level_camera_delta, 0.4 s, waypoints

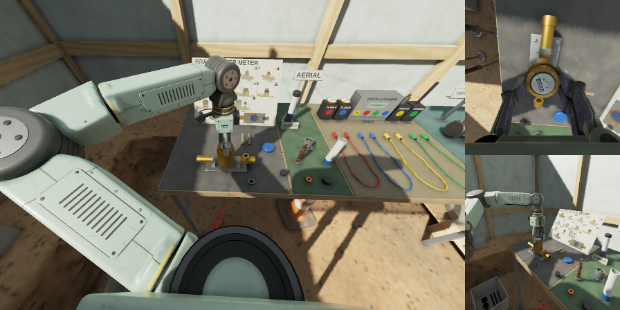R -26 405 394, 0 100 0, -9 0 100, 57. Camera 521, 0 76 65, 100 0 0

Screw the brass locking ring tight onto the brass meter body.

R500500500500531500494
